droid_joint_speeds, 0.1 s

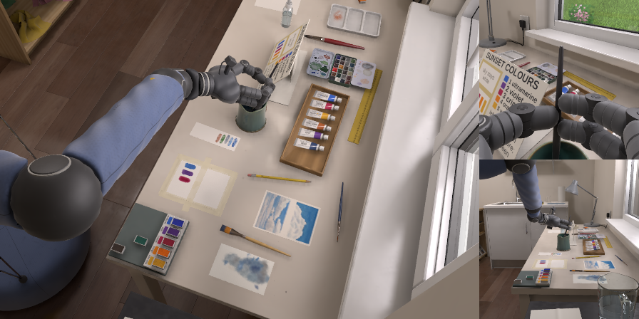R joints 103 15 -119 104 -16 -52 -139, 929 191 899, 85 40 -34, 42 -91 -1, 0, tips 0 -12 158, 15 8 161, -15 9 161. Torso joints 540. Base. Camera 864 -618 1823, 0 52 -85, 100 6 4

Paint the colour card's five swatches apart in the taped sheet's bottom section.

[0.04, 0.11, -0.06, 0.09, 0.10, 0.01, -0.07, 1.00, 0.000, 0.000, 0.000, 0.000, 0.000, 0.000, 0.000, 0.000, 0.000, 0.000, 0.000, 0.000, 0.00]
